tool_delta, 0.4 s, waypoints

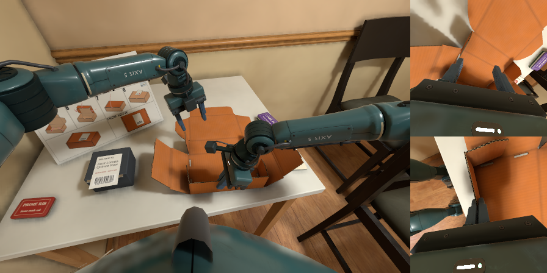R 46 472 264, -35 94 -1, -9 -2 100, 3. L -39 385 446, 20 98 4, 87 -19 45, 68. Base. Head -3 46. Camera 526, 0 72 70, 100 0 0

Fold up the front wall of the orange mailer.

R495498508502499502498 L501498505506502468504 B500500500
